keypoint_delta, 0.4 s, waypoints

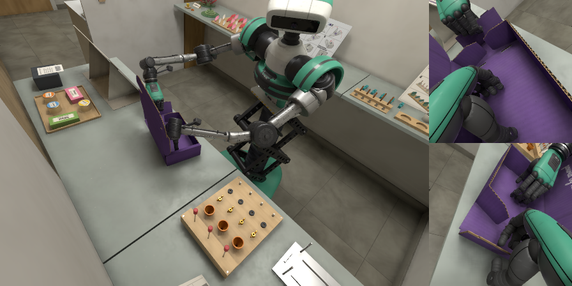R -204 718 872, -1 100 -1, 42 0 -91, 14, tips 16 19 106, 19 53 108, 6 43 74, -10 40 66, -22 39 59. L -112 738 668, 7 100 4, 49 0 -87, 67, tips 14 -3 124, 21 -86 125, 5 -83 123, -13 -88 122, -27 -88 110. Base. Camera 1574, 8 73 68, 99 -11 0

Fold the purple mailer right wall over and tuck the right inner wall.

R498502499503499495498499505t501506500i500498500m500501500r499500500l500500500 L499514499502498504506499496t501496501i500499500m500497502r500500500l500499499 B500500500
